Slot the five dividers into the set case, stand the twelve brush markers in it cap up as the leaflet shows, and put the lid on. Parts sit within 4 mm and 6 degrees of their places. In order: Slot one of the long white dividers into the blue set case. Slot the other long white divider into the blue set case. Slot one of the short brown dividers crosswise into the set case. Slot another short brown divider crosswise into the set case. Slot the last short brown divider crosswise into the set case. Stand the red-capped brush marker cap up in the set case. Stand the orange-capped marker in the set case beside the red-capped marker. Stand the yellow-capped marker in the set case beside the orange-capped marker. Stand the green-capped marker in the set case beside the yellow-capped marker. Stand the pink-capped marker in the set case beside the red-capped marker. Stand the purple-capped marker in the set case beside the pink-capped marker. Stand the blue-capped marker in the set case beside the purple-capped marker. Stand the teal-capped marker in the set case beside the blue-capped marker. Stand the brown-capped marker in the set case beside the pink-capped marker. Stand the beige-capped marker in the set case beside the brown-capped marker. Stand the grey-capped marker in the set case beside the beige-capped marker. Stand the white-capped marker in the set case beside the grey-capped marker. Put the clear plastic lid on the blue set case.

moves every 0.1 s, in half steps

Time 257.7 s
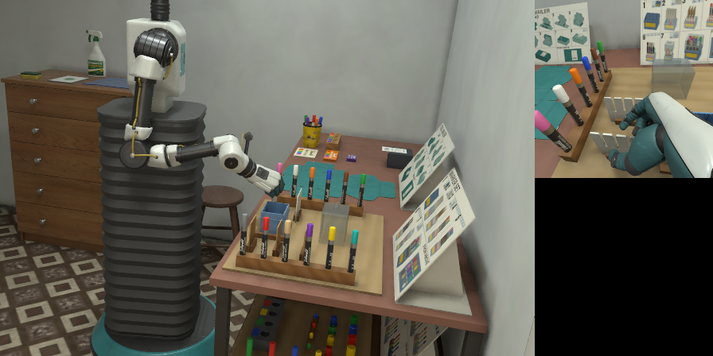C519 R520651678523574563594501466019t515520624i516565626m506543574r490540567l478539560e406623667

Rt500510500i500496500
Rt500510500
Rt500501500i500495499r500500499l501500499
Rt500503500i500499500
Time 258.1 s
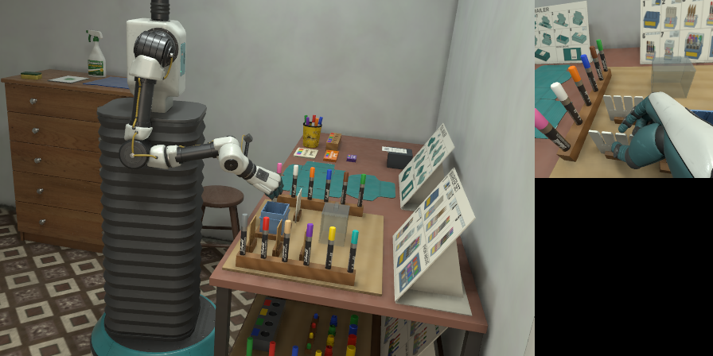C519 R520652678523574563594501465007t515530624i516560625m506543574r490540566l478539560e406623667

Rt500504500i501495500
Rt500505500
Rt500505500i501495500
Rt500505500i500495500
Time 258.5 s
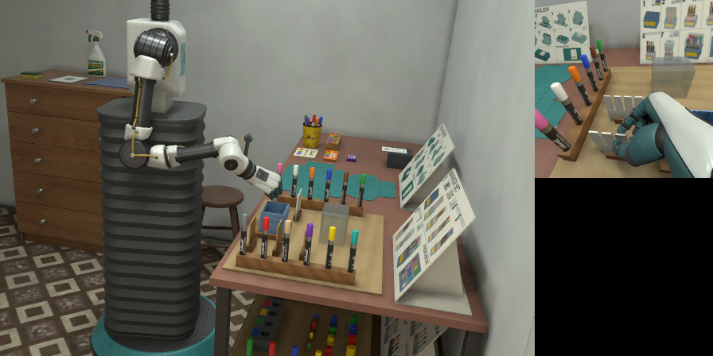C519 R520652678523574563594501465001t515534624i517556626m506543574r490540566l479539559e406623667

Rt500505500i500495500
Rt500505500
R501490502t500505500
R501474502t500504498i501495498
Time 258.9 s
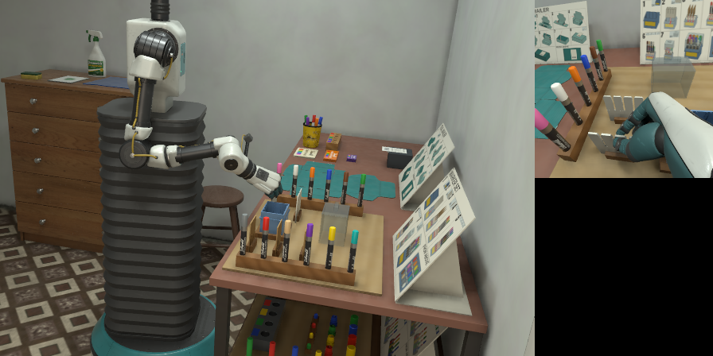C519 R520652678523574563594501465000t515537625i516553626m506543574r490540566l479539559e406623667

R501454502i501494498m500500497r500501498l500501498
R500436500t500506498i501492497r500500497l500500497
R499420496i501493498m500500497
R499408488m500500497r500500497l500500498
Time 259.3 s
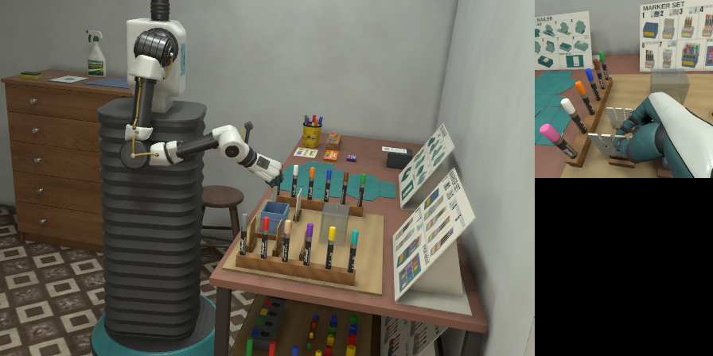C519 R520639678523574563594500465000t515538624i517552626m506543571r490540563l479539557e408622664

R497416470
R497440445
R497468425
R497484415
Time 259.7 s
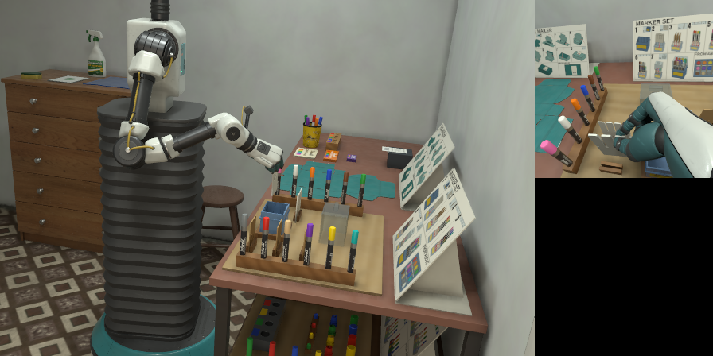C519 R519627667523574563594501465000t515538625i517551626m506543569r490540561l478540556e407613639

R497494415498500501500
R495500419496500501500
R495502426491500502500
R496506448488500501500
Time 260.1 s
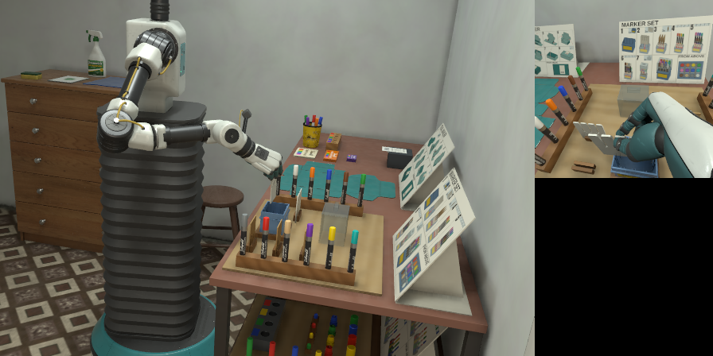C519 R518627649522576561594500466000t515538625i517551626m506543569r490540561l478540556e405588612

R499506471488500501500
R498504491491500502500
hold
Rt502507498i501495498m500500499r500501499l501501499
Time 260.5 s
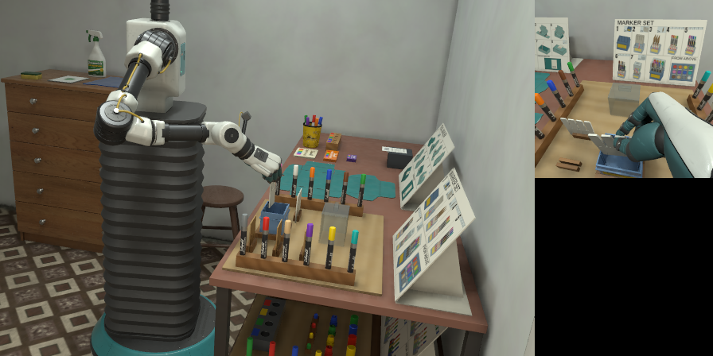C519 R517628645521580556594499466000t515538625i517551626m506543569r490540561l478540556e405584609

hold
hold
R504498502504502502500
R507500500512504506500
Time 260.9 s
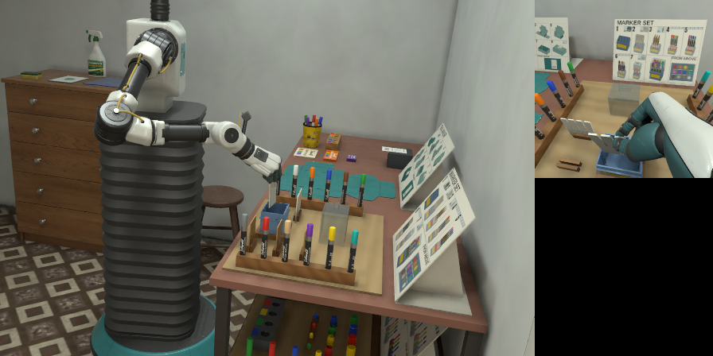C519 R517628645521579557594500465000t515537625i517550625m506543568r490541561l479541555e405584609

R509504498513506508500
R507506500
R502508503
R502506506
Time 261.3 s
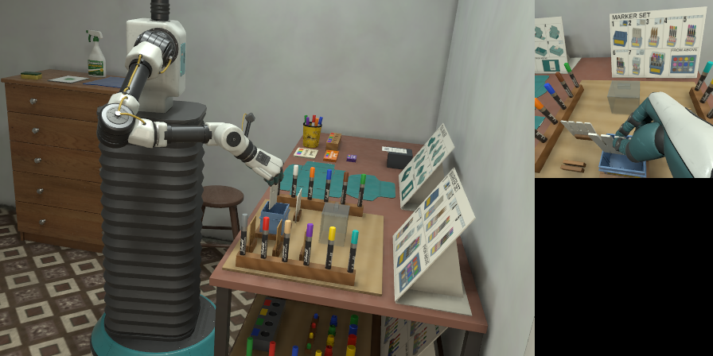C519 R519629645520577561593505463000t515537625i517550625m506543568r490541561l479541555e406587611

R502504506
R500504507
R502506506
R501508504
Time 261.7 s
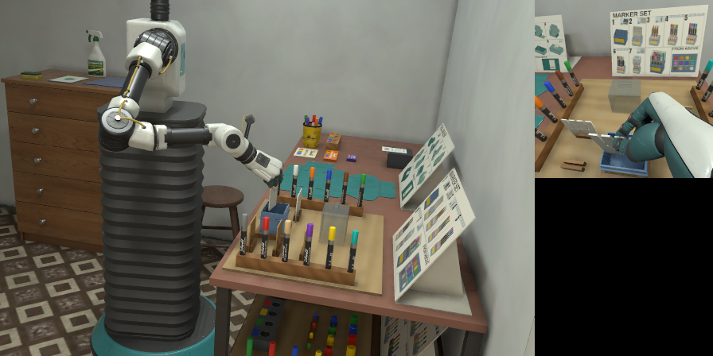C519 R519631645520577561593505463000t515537625i517550625m506543568r490541561l479541555e406590613

R501508502
R499508498503500500500
R499508496506500498500
R500508493506500498500
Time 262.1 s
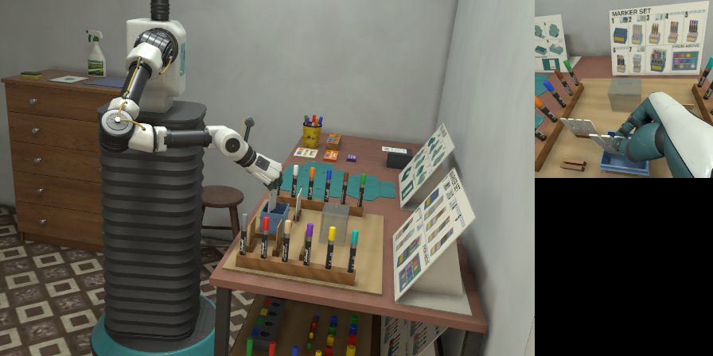C519 R518633645520575563593506463000t516536625i517550625m506543568r490541561l479541555e405591614

R500508493507500500500
R501496504498500501500
R502492509497500500500
R502494506
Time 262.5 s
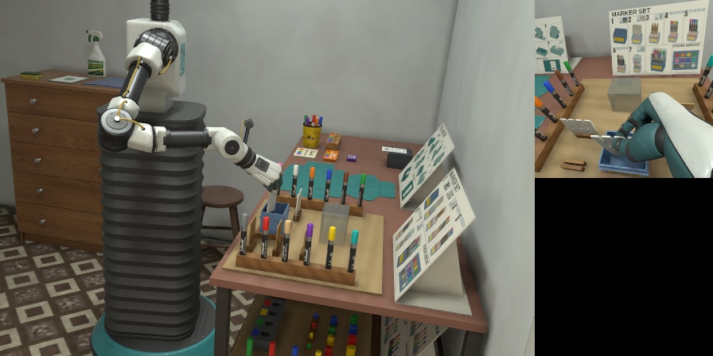C519 R518633645521574563593506463000t516536625i517550625m506543568r490541561l479541555e405590613

hold
hold
hold
R501488502
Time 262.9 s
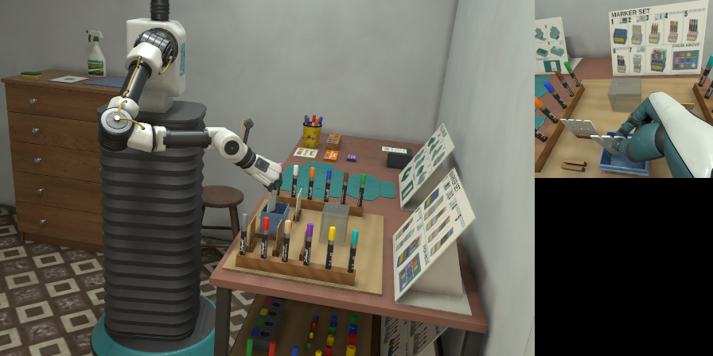C519 R518633644521574564593505463000t516536625i517550625m506543568r490541561l479541555e405590613

R501478502
R502474503
R501474504
R501482504
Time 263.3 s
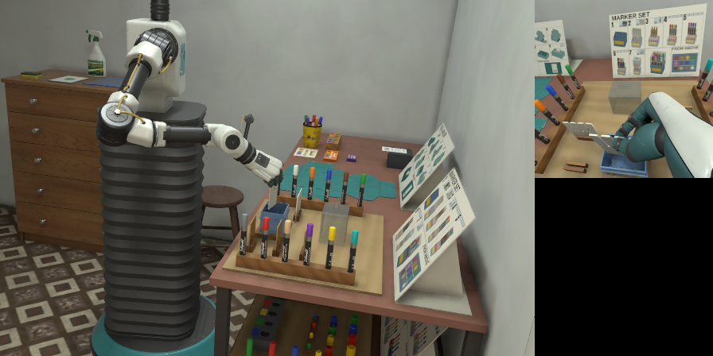C519 R518629644521574564593506463000t516536625i517550625m506543568r490541561l479541555e406584609

hold
hold
R501498502503498500500
R503500500507492502500
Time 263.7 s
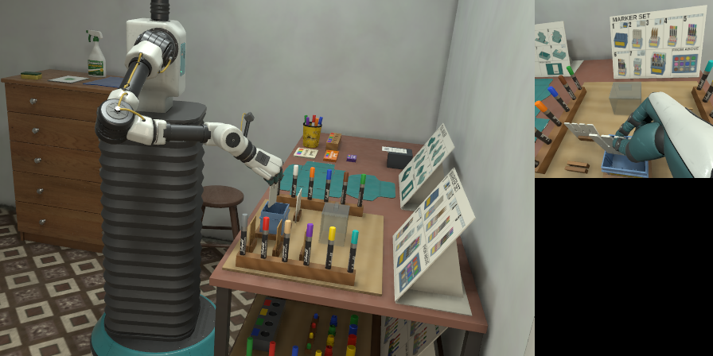C519 R518628645521574564593506464000t516536625i517550625m506543568r490541561l479541555e406582608

R504500499511488504500
R504502499507490502500
R501506502503496500500
R499508506
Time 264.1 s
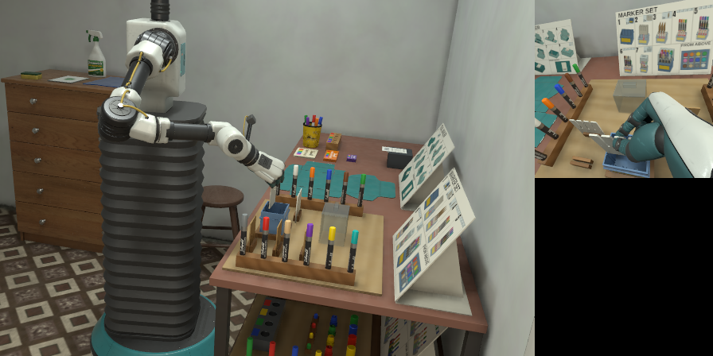C519 R519629644515571569595509470000t516536625i517550625m506543568r490541561l479541555e408581607

R500504507
R502502506
R503504508
R502506506
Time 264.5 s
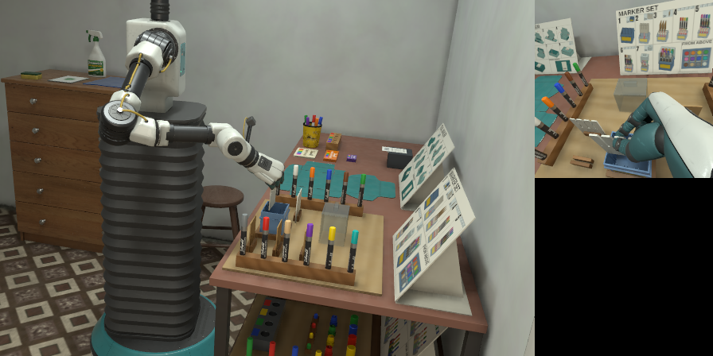C519 R519630645515571569595509470000t516536625i517550625m506543568r490541561l479541555e408585609

R501508504
R500510500503500500500
R499508496504500499500
R500506493506500498500
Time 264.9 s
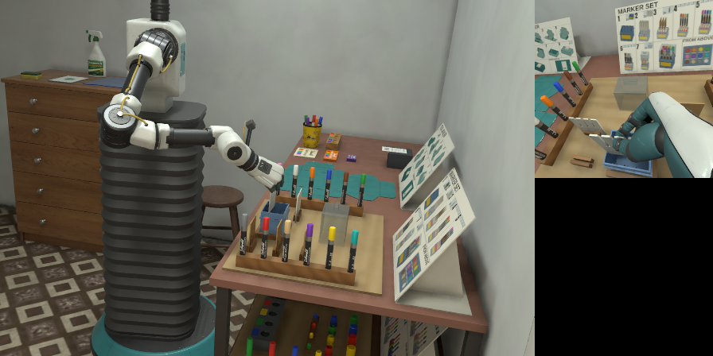C519 R519633645515569570595509470000t516536625i517550625m506543568r490541561l479541555e408586610

R498508494506500498500
R498508494507500500500
R499508496507500500500
R500504497506500498500
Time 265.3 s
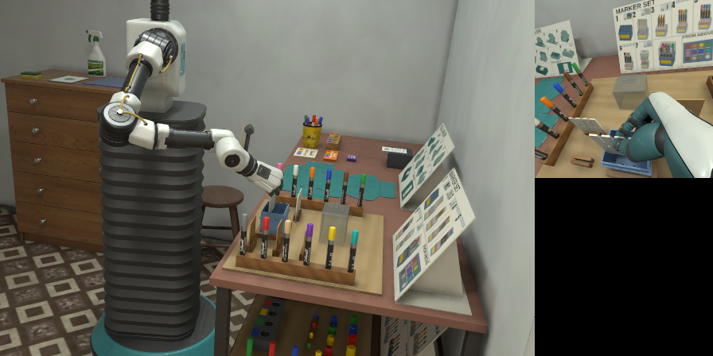C519 R518635643516565574595510471000t516536625i517550625m506543568r490541561l479541555e408585609

R500500500
hold
hold
R500500503
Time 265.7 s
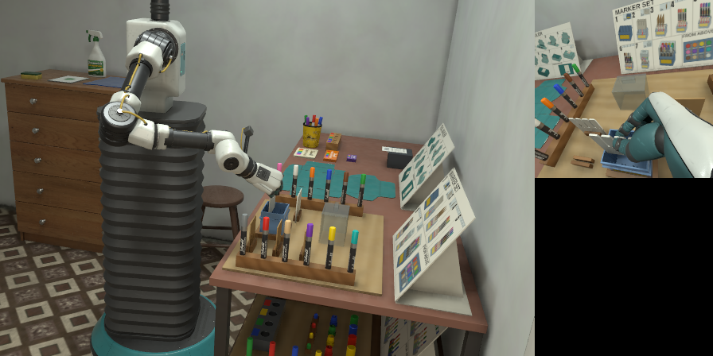C519 R518635643516564575595510471000t516536625i517550625m506543568r490541561l479541555e408585609

R500512503
R501524502
R501536502
R501542502498500501500
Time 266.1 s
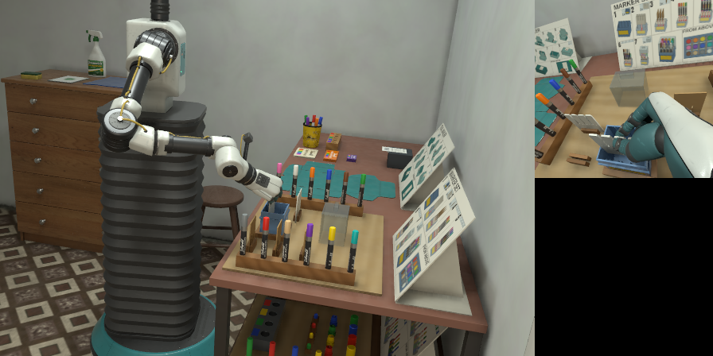C519 R518641642516564575595510471000t516536625i517550625m506543568r490541561l479541555e408590613

R500544503
R500542503
R500534503
R501524502
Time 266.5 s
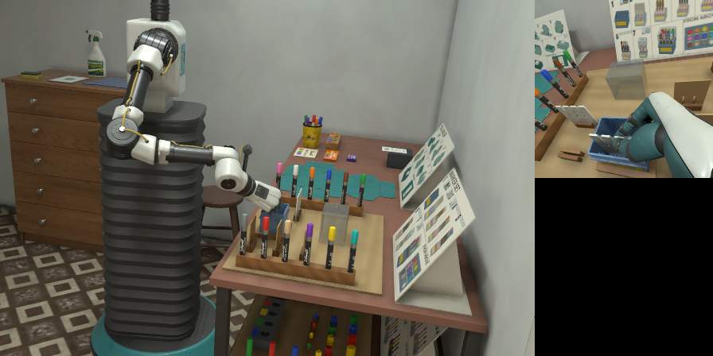C519 R518650643516565575595510471000t516536625i517550625m506543568r490541561l479541555e408598619

R501512502
hold
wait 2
R500496503t500504499i500499500
R500494503t499500500i500501500
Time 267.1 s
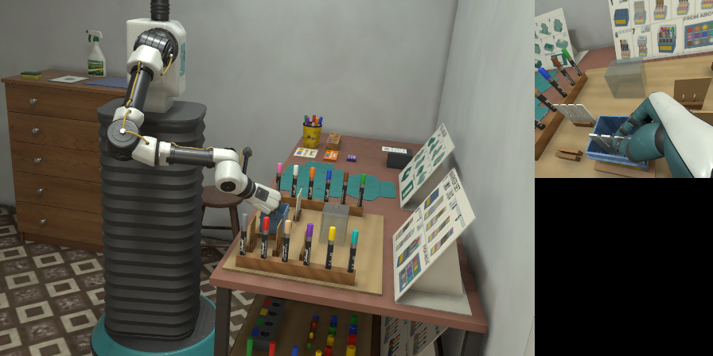C519 R518651643516565575595510471000t516536625i517550625m506543568r490541561l479541555e408599620

R501490502t500498500i500502501
R501484502t500496500i499503501
R502472506t500491499i498513501m500500502r500500501l500500501
R507462512497500500500t500493499i498515501m500500504r500500502l500499502
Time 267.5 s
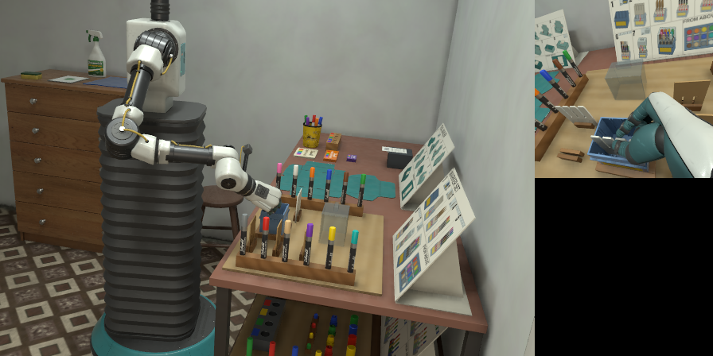C519 R518648643516565575595510471002t515532625i516554626m506543568r490541561l479541555e408597619

R521464532494502499500t500498499i499508499m500500505r500499504l500498503
R538474554493502498500t500504500i500502499m500500502
R554486577489504496500m500500502r500500502l500500502
R565496591486504495500i500499500r500500502l500500502
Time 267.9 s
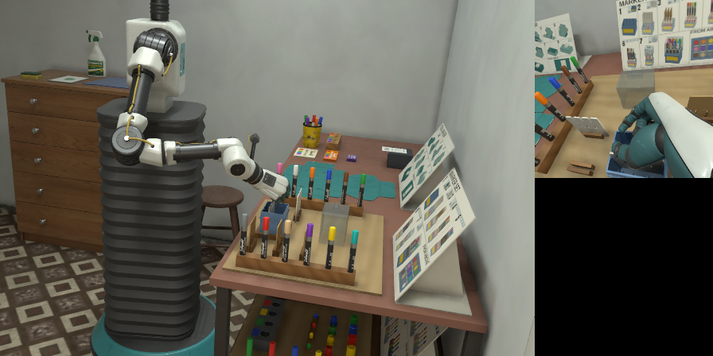C519 R525643652518568571595507469006t515531625i516561625m506543573r490540564l479539558e412607629

R569500596486504495500m500500502
R565504591488504497500
R552518573489502496500
R535532551490502497500
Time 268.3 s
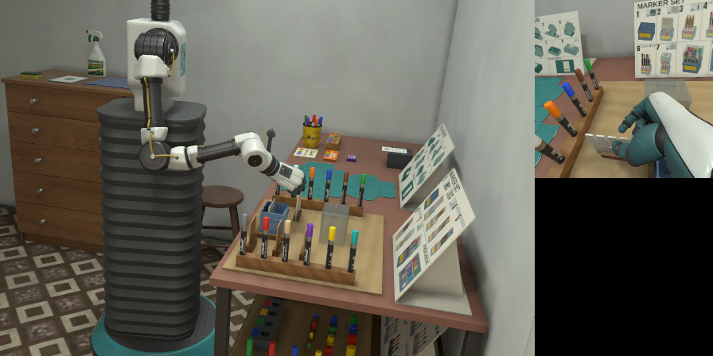C519 R539645670522573564594501466005t515532625i516561625m506543574r490540566l478539560e426621659

R516538525
R506534511
R500522503
hold
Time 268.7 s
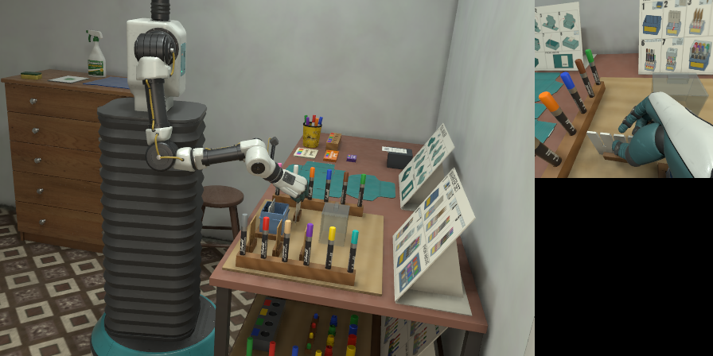C519 R541652673523575562594500466005t515532625i516561625m506543574r490540566l478539560e428623665

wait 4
R498496501
hold
R498498501
hold
hold
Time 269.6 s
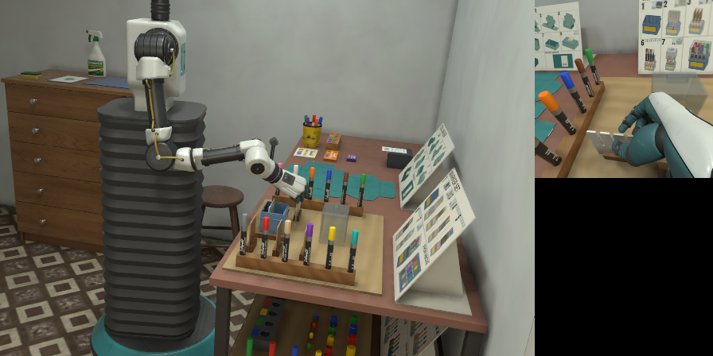C519 R541652673523575562594500465005t515532625i516561625m506543574r490540566l478539560e427623665

hold
Rt500506500i500495500
hold
Rt500506500i501495500
Rt500506500i501495500
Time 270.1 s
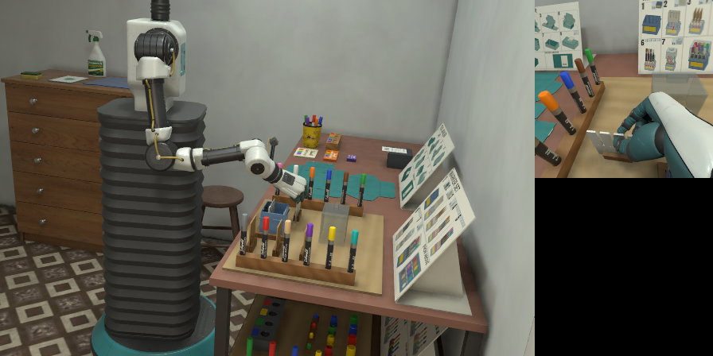C519 R541652673523575562594500465000t515538625i516556626m506543574r490540566l478539560e427623665

Rt500505500i501495500
Rt500502499
Rt500505498i500495498m500500498r500500499l501500499
Rm500500497r500500497l501501498
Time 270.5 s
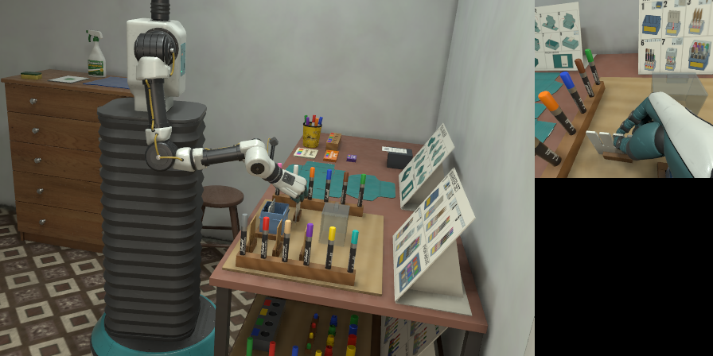C519 R541652673523575562594500465000t515539625i516554626m506544573r490540565l479539559e427623665

R500488503t501509498i501495498l501500497
R500472503t501508498m500500497r500500497
R498450501i501494498m500500497r500501498l500500498
R499432498
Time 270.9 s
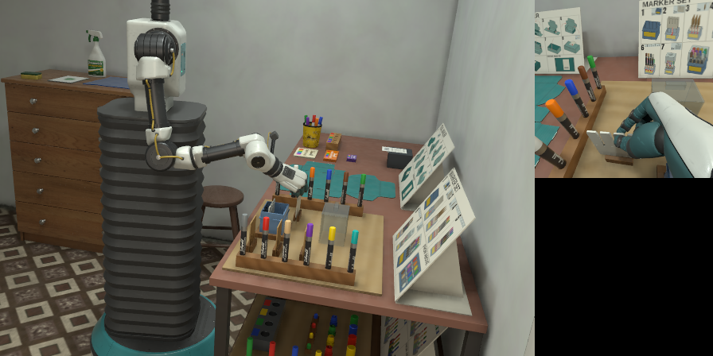C519 R541645673523575562594500465000t515541625i516555626m506544570r490540562l479539556e428622665

R498416494
R493408488
R482418469
R465442446
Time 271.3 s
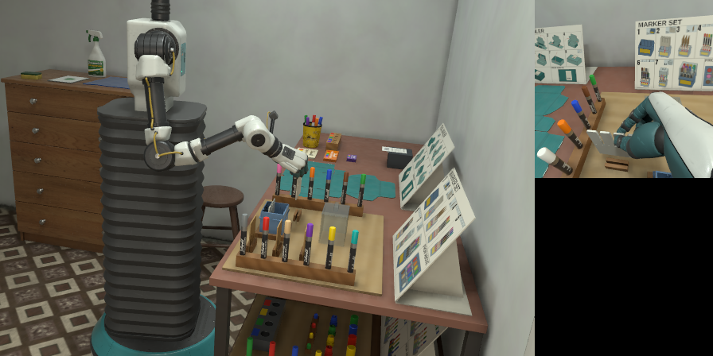C519 R539630670523575562594500465000t515541625i516555626m506544569r490541562l479539556e428620656

R452468429
R444486417
R446496418500500500500
R451500424496500501500
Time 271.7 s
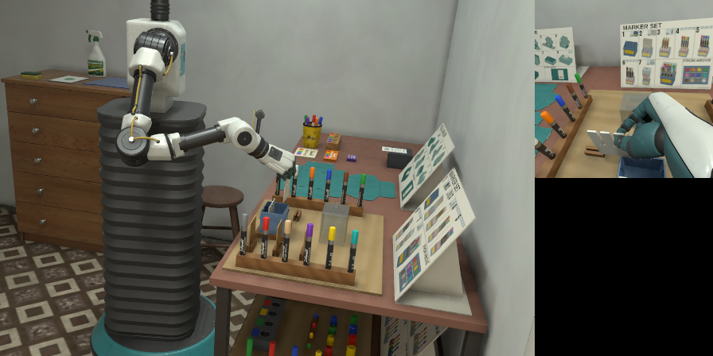C519 R527627651523575562594500465000t515541625i516555626m506544569r490541562l479539556e414605626

R464504442491500502500
R481506464488498504500
R494506482490498503500
R501502494494500502500
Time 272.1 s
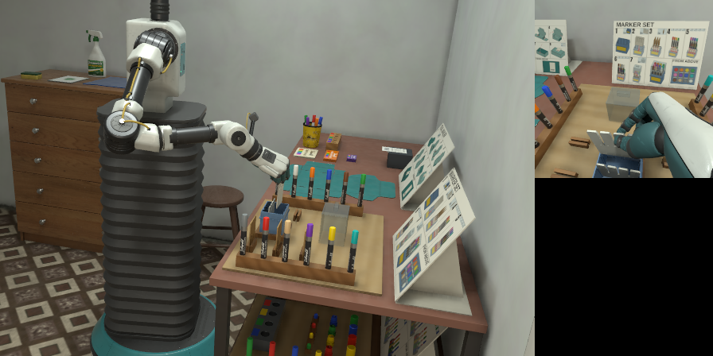C519 R523628643521580557594499466000t515541625i516555626m506544569r490541562l479539556e409592614

hold
hold
hold
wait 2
R502498503
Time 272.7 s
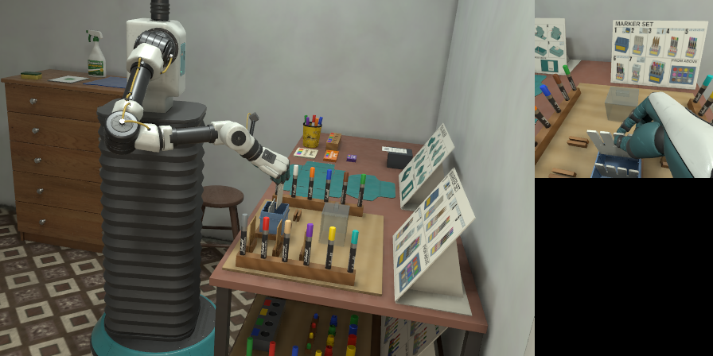C519 R523628643521580556594499466000t515541625i516555626m506544569r490541562l479539556e409592614

hold
hold
hold
R500500503500500497500
R500504503
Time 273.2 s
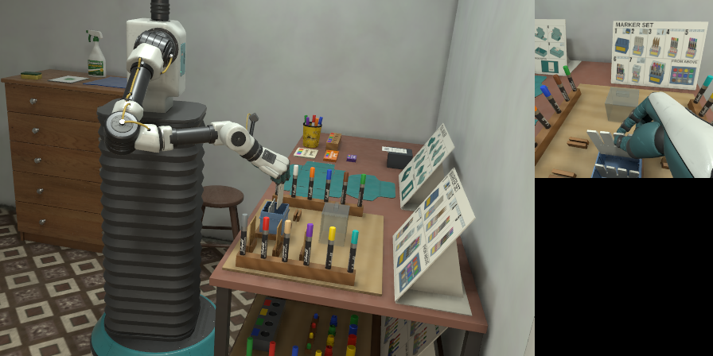C519 R523628643522580556594499466000t515541625i516555626m506544569r490541562l479539556e409592614

R500508503502500499500
R500508503
R501506504
R501506504
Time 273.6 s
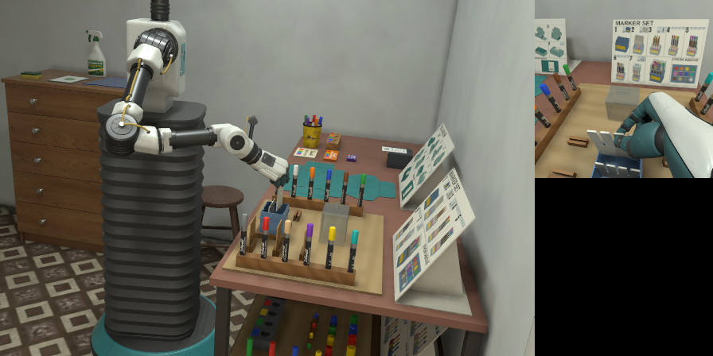C519 R523630643522579557594498466000t515541625i516555626m506544569r490541562l479539556e408594616

R502504506
R502504509
R502504506
R501508504
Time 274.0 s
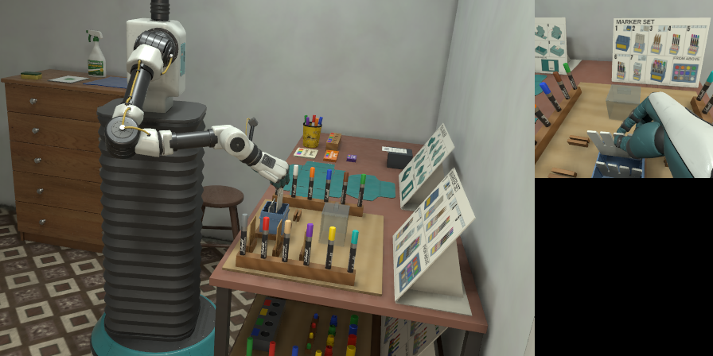C519 R523632644522579557594498466000t515541625i516555626m506544569r490541562l479539556e409596618

R500508500502500499500
R499508496504500499500
R500508493507500500500
R500508493507500500500
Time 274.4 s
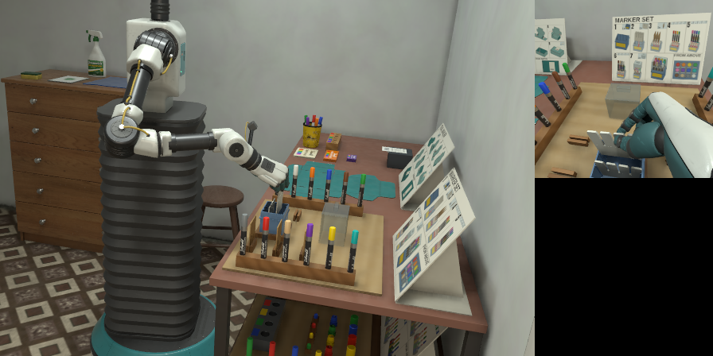C519 R523634643523577559594499466000t515541625i516555626m506544569r490541562l479539556e408596618

R498508494506500498500
R498508494508500497500
R498504497506500498500
R500500500
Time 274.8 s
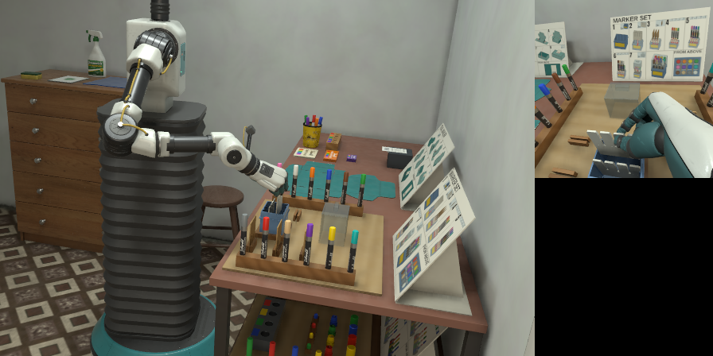C519 R523636641524574563594499466000t515541625i516555626m506544569r490541562l479539556e407594616

hold
hold
R501500502
R501510502
R500524503501502502500
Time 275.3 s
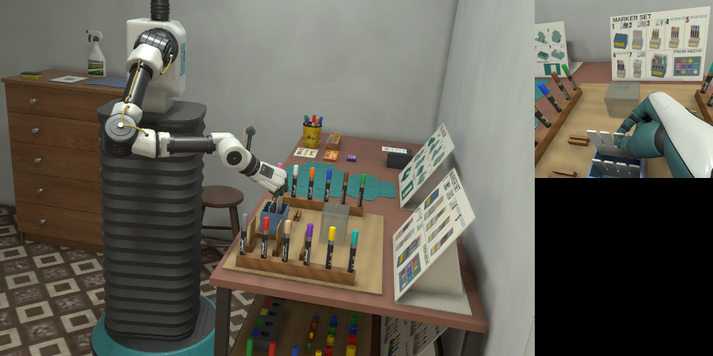C519 R523637641524574563594499466000t515541625i516555626m506544569r490541562l479539556e408595617

R500536503
R500542503
R500542503
R500540503
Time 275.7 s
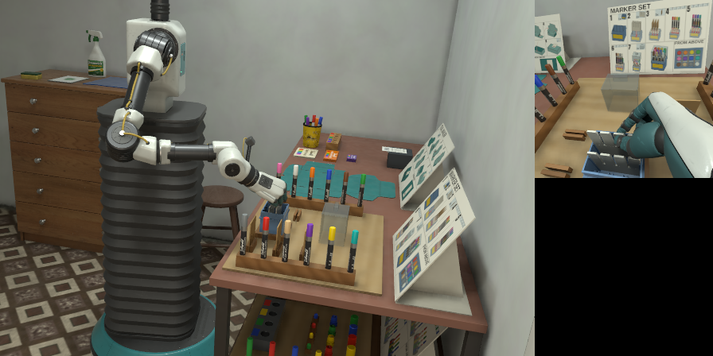C519 R523646641524573564594500465000t515541625i516555626m506544569r490541562l479539556e408601623

R501532502
R501522502
R500512503
hold
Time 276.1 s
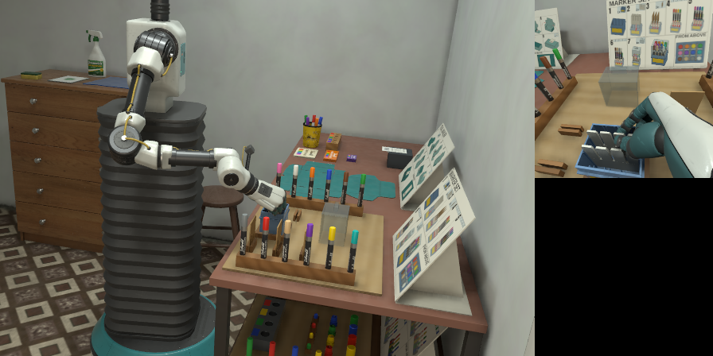C519 R523651641524573564594500465000t515541625i516555626m506544569r490541562l479539556e408605626

hold
hold
R501496502t500503499i500497499r500500499
R503494500t501500500i500499500r500500499
R504490499t500498500i500502500r500500501
